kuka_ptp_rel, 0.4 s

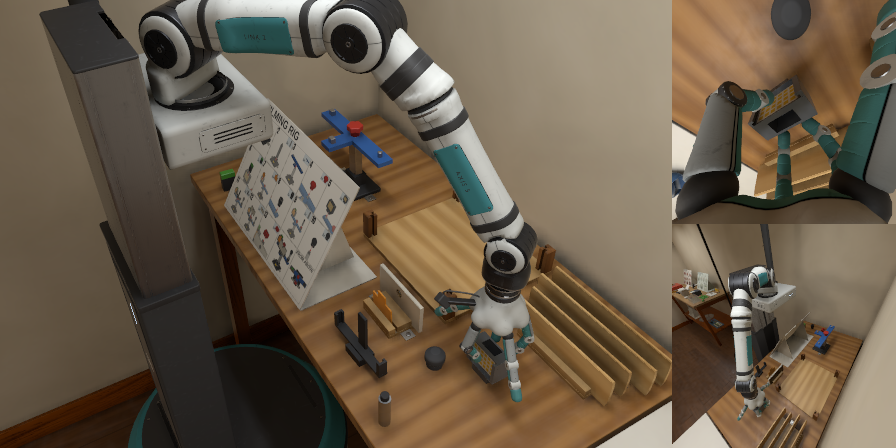R joints 58 72 74 0 34 -57, 380 -514 67, 0 0 -100, 100 -1 0, 49, tips 0 -32 146, 113 -37 129, 19 26 147, -19 26 146, -109 -35 133. Torso joints 876. Base. Camera -225 -1072 1024, 36 68 -64, 87 -49 -4

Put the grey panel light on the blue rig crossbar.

PTP_REL {A1 -0.07, A2 0.33, A3 -0.33, A4 -0.01, A5 0.03, A6 0.07}
GRIP(40.2)
SET_thumb({thumb_x 0.0, thumb_y 5.1, thumb_z 0.0})
SET_middle({middle_x -4.0, middle_y -4.5, middle_z 0.0})
SET_ring({ring_x 2.8, ring_y -3.9, ring_z 0.1})
